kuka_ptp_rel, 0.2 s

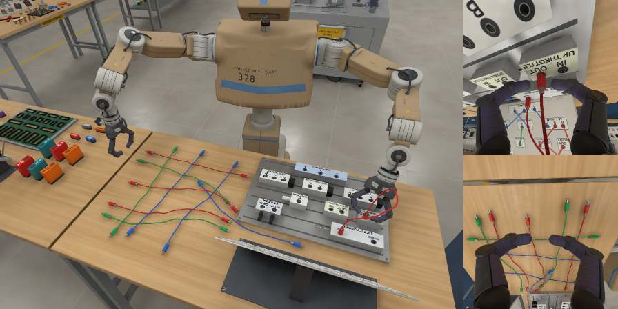R joints 122 44 -141 68 -71 30 -57, 440 -497 141, 0 1 -100, -97 24 0, 26, tips 0 -22 130, 0 20 130. L joints 90 50 -105 67 -48 11 -7, 555 395 55, 39 -24 -89, 49 87 -2, 31, tips 0 24 130, 0 -24 131. Torso joints 475. Base. Camera 1176 86 871, -72 -15 -68, -17 98 -4

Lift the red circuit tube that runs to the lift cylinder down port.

R: PTP_REL {A1 0.06, A2 0.06, A3 0.02, A4 0.10, A5 -0.02, A6 -0.06, A7 0.03}
R: GRIP(25.7)
L: PTP_REL {A1 2.21, A2 3.12, A3 0.62, A4 4.35, A5 -2.29, A6 -0.87, A7 0.56}
L: GRIP(30.8)
